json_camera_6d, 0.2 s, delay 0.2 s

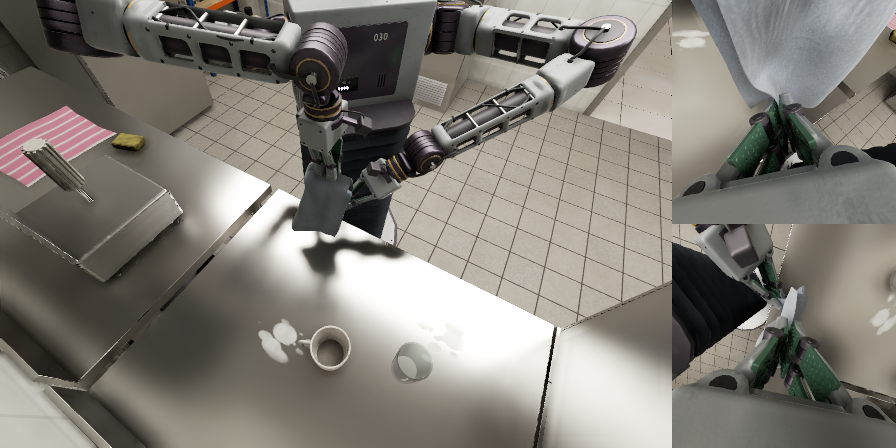R -19 -118 629, 2 51 86, -49 75 -43, 4. L 19 -50 769, -79 50 36, -51 -86 8, 2. Camera 705, 2 -57 -82
{"right": {"position": [-0.019, -0.118, 0.629], "rotation": [0.870, 0.412, -0.270, -0.492, 0.754, -0.435], "gripper": 0.004}, "left": {"position": [0.019, -0.050, 0.769], "rotation": [-0.350, 0.120, -0.929, -0.506, -0.859, 0.079], "gripper": 0.002}}

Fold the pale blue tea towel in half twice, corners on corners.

{"right": {"position": [-0.018, -0.119, 0.629], "rotation": [0.870, 0.412, -0.271, -0.493, 0.736, -0.465], "gripper": 0.000}, "left": {"position": [0.020, -0.050, 0.770], "rotation": [-0.349, 0.113, -0.930, -0.504, -0.859, 0.085], "gripper": 0.000}}
